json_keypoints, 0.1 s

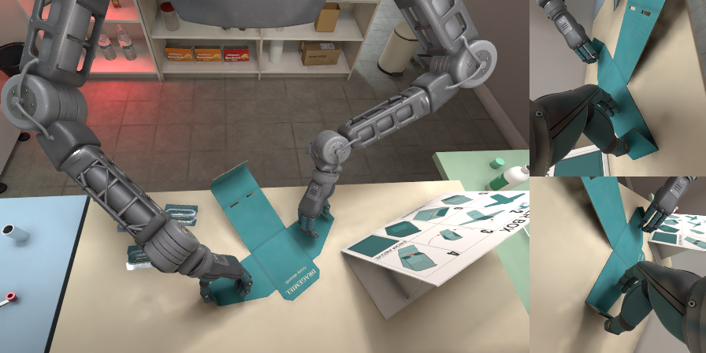R 553 -87 37, 52 -5 -85, -31 92 -25, 61, tips 14 8 124, 21 84 125, 4 84 125, -12 85 122. L 385 178 30, 26 39 -88, -66 74 14, 58, tips 14 -11 124, 22 -84 126, 4 -85 125, -12 -85 121. Camera 660 -44 745, -51 10 -86, 9 99 7
{"right": {"points": [491.1, -80.4, 139.2, 565.9, -124.5, 46.9, 541.0, -49.5, 26.9], "thumb": [14.0, 7.8, 124.2], "index": [21.0, 84.0, 125.1], "middle": [4.2, 84.5, 125.2], "ring": [-12.3, 85.2, 121.5]}, "left": {"points": [353.9, 131.3, 136.2, 359.6, 207.5, 35.7, 411.0, 149.4, 25.0], "thumb": [14.1, -10.8, 124.3], "index": [21.6, -83.7, 126.0], "middle": [4.0, -84.5, 125.0], "ring": [-12.5, -84.9, 121.4]}}

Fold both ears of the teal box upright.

{"right": {"points": [479.0, -62.3, 138.9, 553.2, -106.9, 47.2, 530.2, -35.7, 26.7], "thumb": [16.0, 11.8, 124.3], "index": [21.0, 84.2, 125.1], "middle": [4.2, 84.3, 125.2], "ring": [-12.3, 85.0, 121.5]}, "left": {"points": [350.6, 131.7, 132.3, 363.8, 199.9, 27.5, 411.5, 141.9, 22.8], "thumb": [14.7, -14.3, 124.2], "index": [21.5, -83.7, 125.0], "middle": [4.0, -84.7, 125.1], "ring": [-12.5, -85.3, 121.4]}}
